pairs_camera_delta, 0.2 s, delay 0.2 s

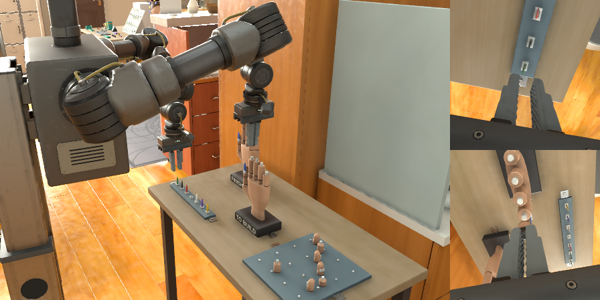R 81 -27 1305, -3 89 45, -86 21 -47, 5. L -174 59 1572, 1 92 39, -86 21 -47, 15. Base. Camera 749, -1 -92 -39

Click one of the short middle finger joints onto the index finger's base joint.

R: position x=+1 y=+32 z=+12 rotation rx=+1.9 ry=-0.5 rz=+1.0 grip=-5 | L: position x=+1 y=+0 z=-1 rotation rx=+0.1 ry=+0.0 rz=+0.1 | base forward=+0 left=+0 turn_left=+0.0
